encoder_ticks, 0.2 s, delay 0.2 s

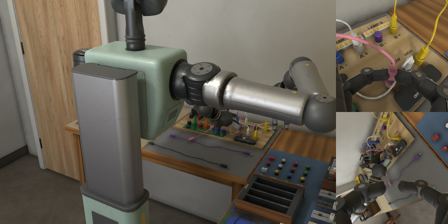R joints 107 100 -100 130 -52 7 -101, 479 -344 283, 55 44 -71, -48 -52 -70, 16, tips 0 -18 129, 23 103 129, 0 16 131, -23 98 133. L joints 85 1 -134 76 3 -28 -153, 671 -151 63, 64 -54 -54, -65 -76 -2, 6, tips 0 13 129, 23 -87 141, 0 -11 131, -23 -78 145. Torso joints 777. Base. Camera -862 -695 849, 77 49 -40, 52 -85 -3
3268,3189,907,3527,1453,2132,898,16,0,-18,129,23,103,129,0,16,131,-23,98,133,3020,2063,520,2913,2080,1725,303,6,0,13,129,23,-87,141,0,-11,131,-23,-78,145,777,0,0,2048

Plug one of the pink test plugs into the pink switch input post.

3267,3187,907,3525,1453,2133,898,16,0,-18,129,23,102,129,0,16,131,-23,102,129,2996,2051,511,2882,2091,1731,299,0,0,-7,115,23,-88,140,0,20,106,-23,-78,145,777,0,0,2048
